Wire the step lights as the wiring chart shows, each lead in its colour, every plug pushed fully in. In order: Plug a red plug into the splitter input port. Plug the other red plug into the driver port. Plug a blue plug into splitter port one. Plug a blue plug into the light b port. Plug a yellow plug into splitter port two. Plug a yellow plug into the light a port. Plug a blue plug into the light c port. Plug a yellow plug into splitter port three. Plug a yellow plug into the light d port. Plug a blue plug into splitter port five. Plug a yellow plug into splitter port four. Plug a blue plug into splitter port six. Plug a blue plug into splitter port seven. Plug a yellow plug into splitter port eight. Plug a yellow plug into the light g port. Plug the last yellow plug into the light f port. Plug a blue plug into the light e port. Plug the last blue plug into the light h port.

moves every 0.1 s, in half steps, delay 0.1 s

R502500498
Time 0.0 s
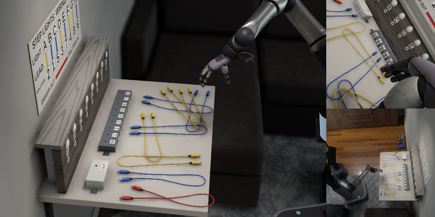C534 R553749660500600500402500481081t513490603i518589604m503590605r489590602e624693722

R502498498
R502486498e500486502
R504472498e500470502
R504454498e502454502
R504442498e502446500
R502436498e504444500
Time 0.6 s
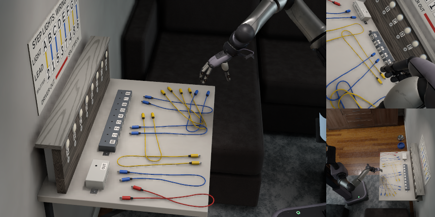C534 R553745660501600500402500481081t513490603i518589604m503590605r489590602e624689722

R502442498e502446500
R502448498e500450502
R502448498e500448502
R502448498e500448502
R504448498e502446502
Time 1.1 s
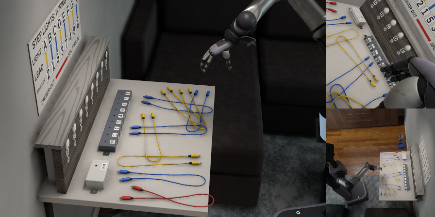C534 R553732660501600500402500481081t513490603i518589604m503590605r489590602e624678722

R504446498e502448502
R504450498e500448502
R502452498e500448502
R502460498e498450502
R502472498e498462502
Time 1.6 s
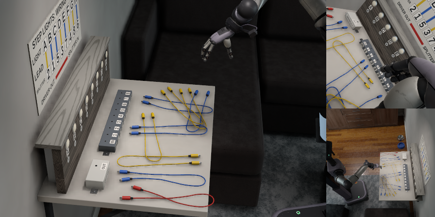C534 R553721660500600500402500481081t513490603i518589604m503590605r489590602e624666722

hold
hold
hold
hold
B502500500
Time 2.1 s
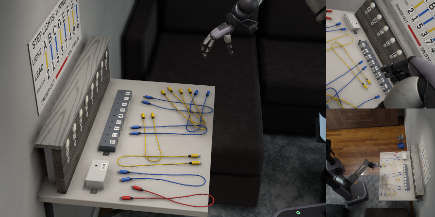C534 R553718660501600500402501481081t513490603i518589604m503590605r489590602e624661722

B508501501
B518502502
B529504504
B539505505
B547505506
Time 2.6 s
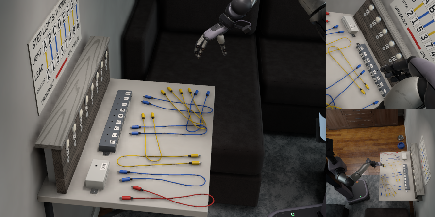C534 R545717656500600500402500481081t513490603i518589604m503590605r489590602e616661719

B553506507
B559507507
B563508508
B566509508
R501502494 B567509508
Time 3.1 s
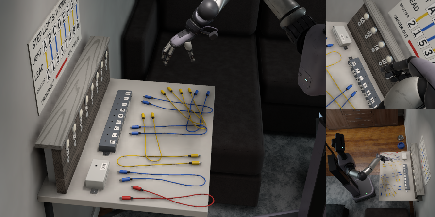C534 R514717642500600500402500478081t513490603i518589604m503590605r489590602e586662708

B566508508
B563507508
B560507508
B555507507
B548506506
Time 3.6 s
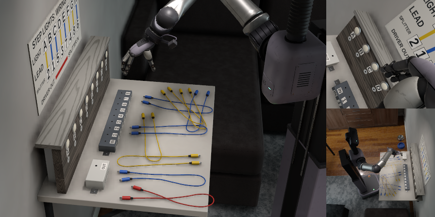C534 R481717626501600500403501475081t513490603i518589604m503590605r489590602e550662694

B539505505
B530504504
B520502503
B510501501
hold
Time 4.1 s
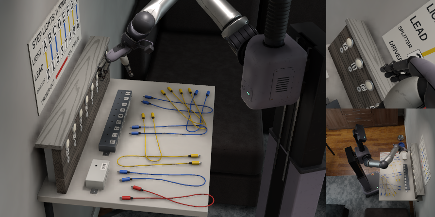C534 R464717617501600500404501473081t513490603i518589604m503590605r489590602e530662686

hold
hold
hold
hold
E490508
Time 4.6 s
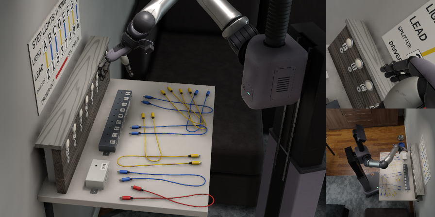C534 R465717617501600500404500473081t513490603i518589604m503590605r489590602e530662685

E465526
E432550
E407569
E398575
E411566
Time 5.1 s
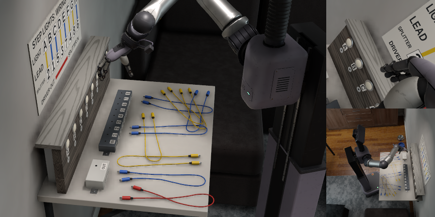C534 R465717617501600500404500473081t513490603i518589604m503590605r489590602e530662685

E441543
hold
hold
hold
hold
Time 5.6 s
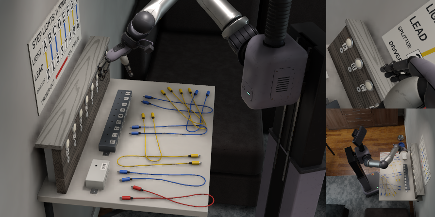C534 R465717617500600500404500474081t513490603i518589604m503590605r489590602e530662685

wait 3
Ri499500500m500496500r500499500
Ri498500500m500476497r500485501
Ri496500500m501455480r501459492
Ri496500500m502455466r502447467
Rm501473462r502463457
Rr502485466
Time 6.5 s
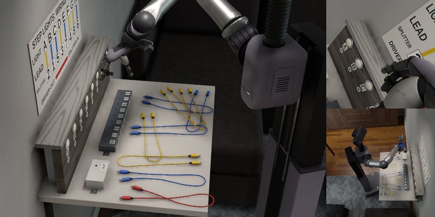C534 R465717617501600500404500474065t513490603i514589604m504546587r490548593e530662685

hold
Rr500499494
R503504497t500503501i500497501r500500496
R507518486t500511501i500488501
R512536473503498501500t500511501i500488501
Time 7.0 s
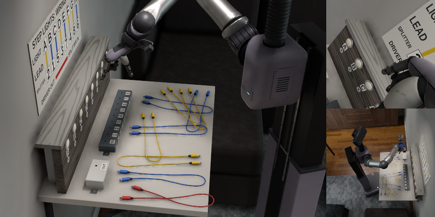C534 R465717617500600500404500474059t513490603i513587605m505537563r492533557e530662685

R521562454505492502500t500513500i500489500
R526586436511484504500t500511500i500490500
R533604422519472509500t500512500i500490500
R538616413525460513500t500513500i500490500
R541620410532450519500t500510500
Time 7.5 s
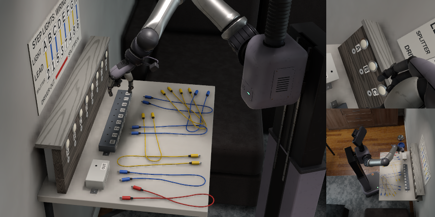C534 R469730608498600506406500466031t513509605i513568606m505537563r492534556e524661676

R543620409534444522500t500508500i500494500
R544620411534440529500t500501500i500493499m500500499e450540391
R543620413532438532500t501515496i502480494m500500498r500500498
R543620415526438534500t500503499i500495499m501500500r500500499
R544622417522440536500t500499500i499505501m500500501
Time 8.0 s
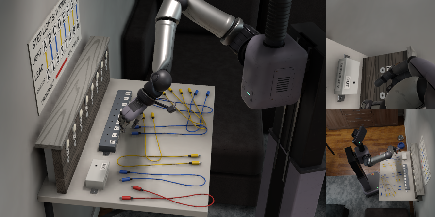C534 R476755590475594525427498432012t513521604i514554604m505537562r492534555e513667653

R541626421519446533500r500500501e471596404
R538626427514454531500
R531620441508466523500
R524608455505478515500
R516588471502488510500
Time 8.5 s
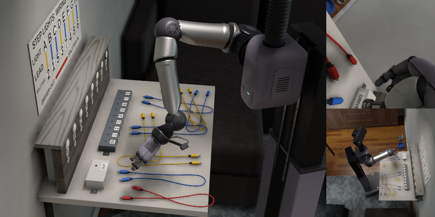C534 R483781574446581522457496410015t513520604i513559605m505537563r492534555e507687632

R510568483
R506544493
R501522497
hold
hold
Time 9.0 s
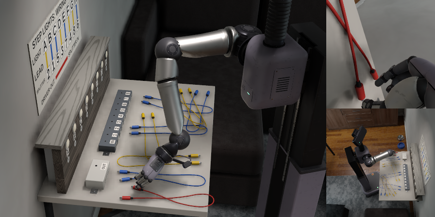C534 R485794570441579520462495408015t513520604i513559605m505537563r492534556e508699626

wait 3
R502502499
hold
hold
R500512500
R500520500e498512505
R500528500
R497530499
R497528499
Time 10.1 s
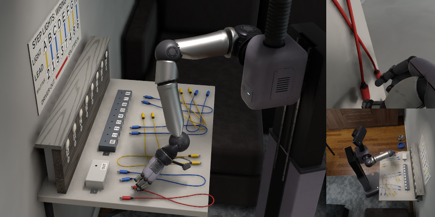C534 R485796570441579520462495408015t513520604i513559605m505537563r492534556e508702626

R500526500
R502518499
R501516502
R498514501
R498514501499500498500t504500501
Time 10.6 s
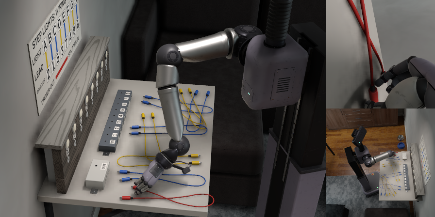C534 R485800570441578520462495408015t509520604i512559605m505537563r492534556e508705625

Rt505500501
Rt506500501
Rt507500501
Rt508500501
R497514503499502498500t509499501
R495516504499504498500
R495518504499506498500t510499501
Rt511499501
Rt506505500i500495500
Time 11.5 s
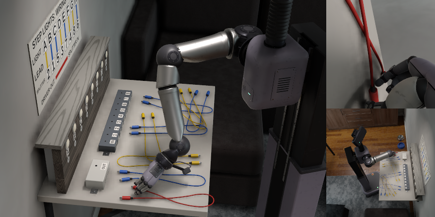C534 R485800570441578520461495408015t509520604i512559605m505537563r492534556e508705625

R495520504t504505500
hold
Rt504506500i501493500
hold
Rt505506500i501493500
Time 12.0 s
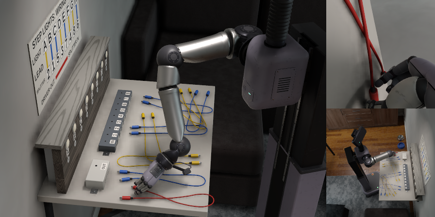C534 R485800570441578520460493409012t508523604i512558606m505537563r492534556e508706625

Rt504506500i501491499
Ri501490499
Rt504506500i502489499
R495520509t504506500i502489499
Rt503506500i502487498
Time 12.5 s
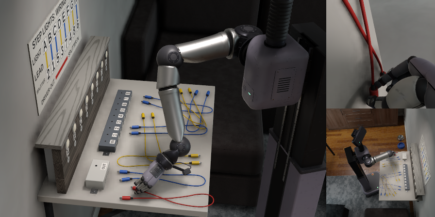C534 R485799569441578520460493409004t509529605i512555607m505537563r492534556e508706625

Rt503506500
Rt503506500
Rt503505498i502486496m500500499
Rt504509497i503482495m500500498r500500498
Rt504512495i504478493m500500497
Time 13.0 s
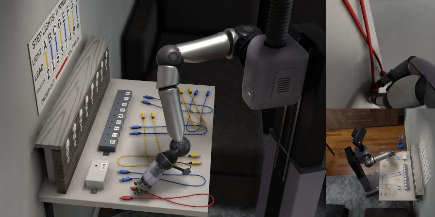C534 R485799569441578520460493409000t510532605i512554608m505537562r492534555e508706625

Rr500500497
Ri504478493m500500497
Rt503511496r500500498
hold
Rm500500497r500500498
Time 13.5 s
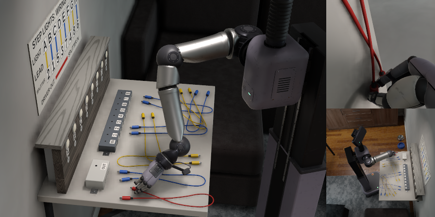C534 R484799569441578519460492409000t511533604i514553608m505537558r492534552e508706625

hold
R500520509r500500498
R497500512m500500498r500500498
R492478517507504495500
R479446536507510497500e492436526
R464420553509518500500t503511497i500483495m500501498r500501499e491416543
R448422580512528501500t504508498i499488497
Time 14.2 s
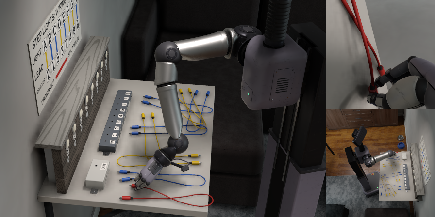C534 R483796572443579522458495409000t510531605i516550607m505537554r492534549e508701627

R436440603514536502500m501500500r499501500
R424458621510534507500t505511497r499501500
R421472629500528511500t504513496i500489496m500500501e493468579
R427480626487516519500t503512497i500490497e493486604
R434484619473508527500t502510497i500492497m500500501e496506620
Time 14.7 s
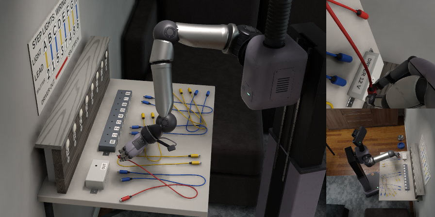C534 R469783594447575539440498420002t512528606i514548607m506537554r491535548e506689639

R443486608463502536500t502511497r500500501
R450486601458500538500m500500502
R452486595457498541500t502514496i501492497
R453486593454500540500t502515496m499500500
R453486593453502538500t502516495i502490497m500500499r500500499
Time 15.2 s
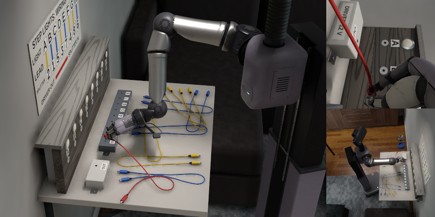C534 R455779617431569523441465427003t512527606i513547606m506537555r491535549e506693663

R454486588453510532500t502517495m500500498e523540571
R457484576455526513500t502518494i502489496r500501498e522526560
R462480558457544491500t502514496i501492498
R473480534457556467500t502512497i500493498r501500500
R484486514456560450500m500500501r500499501
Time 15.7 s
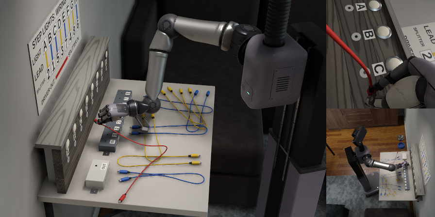C534 R445775634422562511441435452002t511527606i514547606m505537554r491536547e510701677

R496492500451558443500r500499502
R504496494444556442500t503515495i502491497
R508500492437554447500t503516495
R511502491430552455500i502489497m500500499r500501499
R514506492423550464500t503517494i501489496
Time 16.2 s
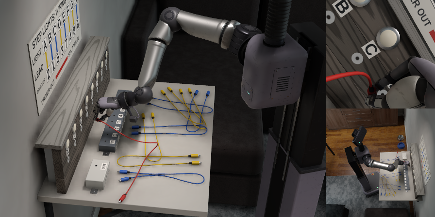C534 R444774635458590508410457506002t511528605i514547606m505537555r491535549e512695679

R516512493417546475500t502513496i500491497
R522520490413544490500t502511497i501492497e530540552
R526528489413540506500m500500501r500499501
R528538490419536518500t503511497i502490497
R529544487429532527500t502512497m500500502
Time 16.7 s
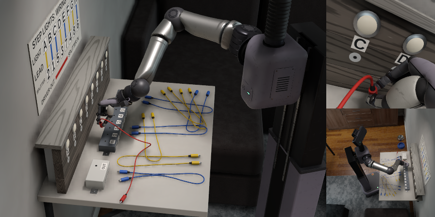C534 R448777632468588464415490552002t511529605i513549607m505537554r491536548e516700687

R526548489448524525500t502513496i501489497m500500501
R517546490467516519500t502511497i501489497
R510532493t502510497i501489497
R505518498
Rr500500501
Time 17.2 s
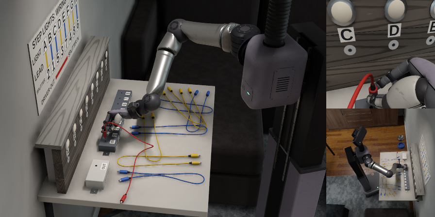C534 R452785630449565443426500567001t511530605i513550607m505537555r491535549e519712689

R502504499498500501500
hold
hold
hold
R501496493
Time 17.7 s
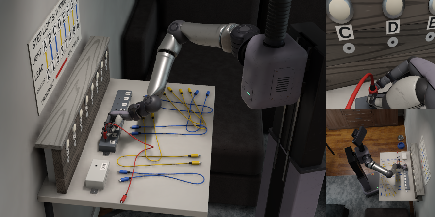C534 R452786630449564442426501567001t511530605i513550607m505537555r491535550e519713689

R501490488
R501494487
R500502491
R500510496
R500514500
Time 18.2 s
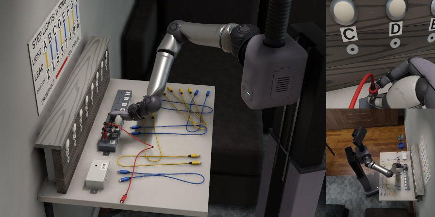C534 R452785628449564443426501567001t511530605i513550607m505537555r491535550e518713689

R500516500
R502512499
R501508497
hold
hold
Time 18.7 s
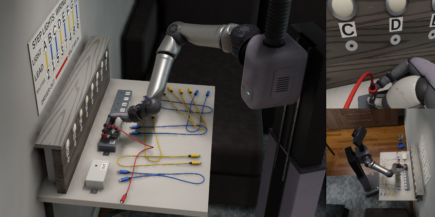C534 R452787628448564443426501567001t511530605i513550607m505537555r491535550e518714688

R501504497t501512496i502488497m500500501
R503506497t502517494i503484495
R503508497t503523490i504477491m500500499r500500499
R504510498t503526489i504473489m500500498r500501498
R504512498t504528486i504472487
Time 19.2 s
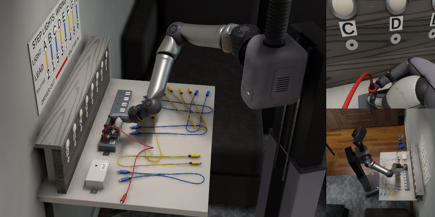C534 R452787628448563442426501567000t511531605i514550607m505537555r491535549e518714688

R502512499t505530485i505469485m500500498r500501498
R501512497t505531484i505468484
R501510497502500499500t505529485
hold
hold
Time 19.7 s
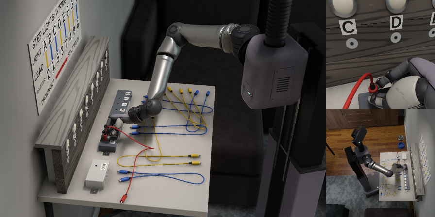C534 R452788628448563443426500567000t510532604i514550607m505537553r491536547e518714687

hold
R502512499
R502516499
R502520499
R502524499
R502524499
hold
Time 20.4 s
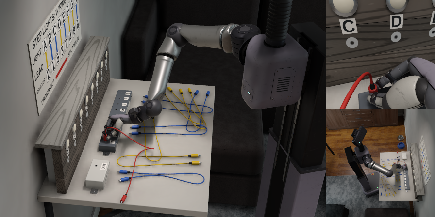C534 R452789628448563443426500567000t511532604i514550607m505537553r491536547e518715687

hold
hold
hold
R503510497t503523490i503475489
R503506497t501508498i501491498
R501504497t500499500i500501500
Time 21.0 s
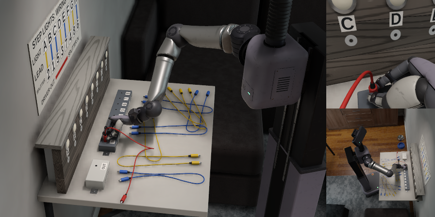C534 R452790628448563443426500567000t511532604i514551607m505537553r491536547e517715686

R504500500t500497500i499501500
R515492513t500496500i499502500
R531478526t500496500i499503500
R547448532500494500500t501489500i499511497m500499504r500499504
R553420527500486500500t501491500i499511497m500500505r500498505
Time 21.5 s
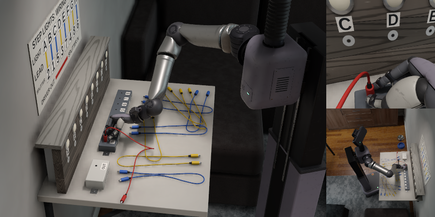C534 R454788630449564443426500567004t511528605i514552607m505537553r491536547e519714689

R549404502500468500500t501494500i499506497m500500504r500498506e572456580
R539400474500448500500i499501499m500500505r500499504e573460571
R531412447498428501500i500498501m500500504r500499503e558464551
R525430428498414501500m500500504
R521454419498406501500m500500502
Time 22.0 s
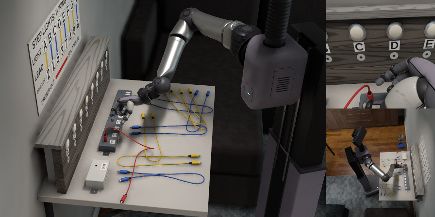C534 R464770629465564432411501546016t512520605i513560605m505537560r491534554e531705703

R518470416498402501500r500500501
R513484416501400502500
R511490416505400502500
R508496418512402503500
R507498421519402509500
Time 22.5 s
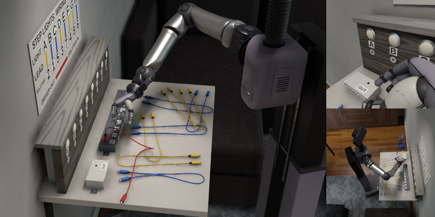C534 R469763611517564425403500478016t512520605i513559606m505537562r491534555e526700699

R507498421524406516500
R507498422528408523500
R507498422527410532500
R508498424526412539500
R509500426523416547500
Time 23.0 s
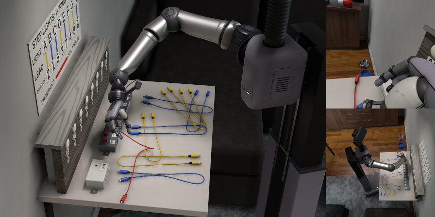C534 R472762596549579462439499420016t512520605i513559606m505537562r491534555e511695677

R509500426518418551500
R508502429512418556500
R509506431504420559500
R508510433496422561500
R509514435490424561500
